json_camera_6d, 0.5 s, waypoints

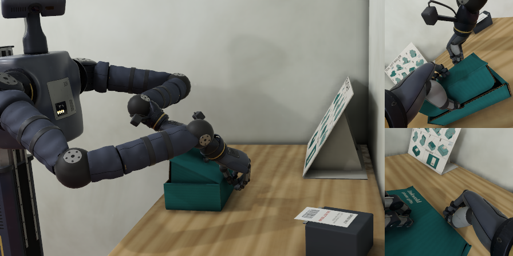R 112 145 1429, -2 77 64, 98 -10 16, 0, tips 13 41 123, 22 49 125, 4 51 125, -13 51 122, -27 53 109. L -3 97 1486, 31 94 13, -92 25 31, 78, tips 14 1 124, 21 -93 126, 5 -93 125, -13 -89 121, -28 -89 109. Base. Camera 510, -6 -98 -21
{"right": {"position": [0.112, 0.145, 1.429], "rotation": [-0.182, -0.631, 0.754, 0.983, -0.097, 0.155], "gripper": 0.000, "thumb": [0.013, 0.041, 0.123], "index": [0.022, 0.049, 0.125], "middle": [0.004, 0.051, 0.125], "ring": [-0.013, 0.051, 0.122], "little": [-0.027, 0.053, 0.109]}, "left": {"position": [-0.003, 0.097, 1.486], "rotation": [-0.259, 0.219, -0.941, -0.916, 0.254, 0.311], "gripper": 0.078, "thumb": [0.014, 0.001, 0.124], "index": [0.021, -0.093, 0.126], "middle": [0.005, -0.093, 0.125], "ring": [-0.013, -0.089, 0.121], "little": [-0.028, -0.089, 0.109]}, "base": [0.000, 0.000, 0.000]}

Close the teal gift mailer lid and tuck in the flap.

{"right": {"position": [0.113, 0.145, 1.429], "rotation": [-0.181, -0.632, 0.754, 0.983, -0.097, 0.155], "gripper": 0.000, "thumb": [0.013, 0.043, 0.123], "index": [0.021, 0.048, 0.126], "middle": [0.004, 0.049, 0.124], "ring": [-0.013, 0.051, 0.122], "little": [-0.027, 0.054, 0.109]}, "left": {"position": [-0.002, 0.104, 1.488], "rotation": [-0.258, 0.223, -0.940, -0.922, 0.233, 0.308], "gripper": 0.061, "thumb": [0.015, -0.004, 0.125], "index": [0.021, -0.091, 0.126], "middle": [0.004, -0.091, 0.125], "ring": [-0.013, -0.088, 0.121], "little": [-0.028, -0.089, 0.109]}, "base": [0.000, 0.000, 0.000]}
